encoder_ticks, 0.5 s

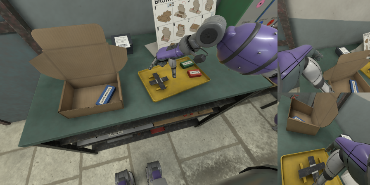R joints 66 64 -42 117 79 -63 -10, 461 -200 87, 0 1 -100, 62 78 1, 70, tips 15 -12 123, 16 103 125, 6 44 74, -10 41 66. L joints 88 82 -41 102 112 -67 27, 481 304 292, -8 -61 -79, -100 8 4, 96, tips 15 12 123, 21 -106 124, 4 -106 125, -13 -107 122. Torso joints 431. Base. Head -14 58. Camera 154 -17 449, 52 -13 -84, -24 -97 0
2797,2781,1571,3382,2948,1335,1939,70,15,-12,123,16,103,125,6,44,74,-10,41,66,3049,2982,1579,3206,3328,1286,2356,96,15,12,123,21,-106,124,4,-106,125,-13,-107,122,431,0,0,2048,1889,2704

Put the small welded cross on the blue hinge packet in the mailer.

2776,2776,1563,3374,2931,1356,1931,45,15,8,124,15,90,126,6,44,75,-10,41,66,3049,2982,1579,3206,3328,1286,2357,96,15,12,123,21,-106,124,4,-106,125,-13,-106,122,431,0,0,2048,1889,2703
